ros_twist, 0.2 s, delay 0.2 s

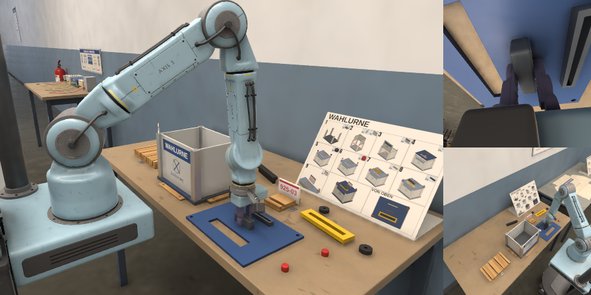R 430 -142 827, 0 0 -100, 100 -3 0, 20. Camera -97 -738 1297, 58 76 -31, 80 -60 1

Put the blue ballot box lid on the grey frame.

twist: {linear: {x: 0.001, y: 0.000, z: 0.070}, angular: {x: 0.00, y: 0.00, z: 0.00}}
gripper: {position: 0.000}
